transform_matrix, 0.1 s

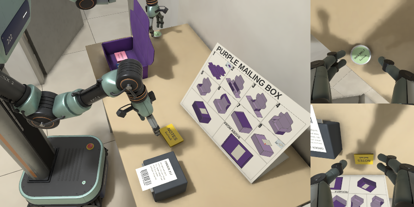R 543 -204 931, 22 2 -98, -46 88 -9, 68, tips 0 -43 145, 12 42 146, -12 41 146. L 575 502 844, 13 -5 -99, -46 -89 -1, 72, tips 0 45 145, 12 -45 147, -12 -44 146. Base. Camera 556 -707 1623, 1 65 -76, 100 -2 -1
right matrix: -0.859 -0.462 0.220 0.543 -0.470 0.883 0.020 -0.204 -0.203 -0.086 -0.975 0.931; gripper: 0.068; thumb: 0.000 -0.043 0.145; index: 0.012 0.042 0.146; middle: -0.012 0.041 0.146
left matrix: 0.878 -0.461 0.129 0.575 -0.458 -0.888 -0.051 0.502 0.138 -0.015 -0.990 0.844; gripper: 0.072; thumb: 0.000 0.045 0.145; index: 0.012 -0.045 0.147; middle: -0.012 -0.044 0.146
base: 0.000 0.000 0.000

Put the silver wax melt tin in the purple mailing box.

right thumb: 0.000 -0.044 0.145; middle: -0.012 0.042 0.146
left matrix: 0.878 -0.461 0.130 0.574 -0.458 -0.887 -0.050 0.502 0.139 -0.016 -0.990 0.828; gripper: 0.069; thumb: 0.000 0.044 0.145; index: 0.012 -0.044 0.147; middle: -0.012 -0.043 0.146
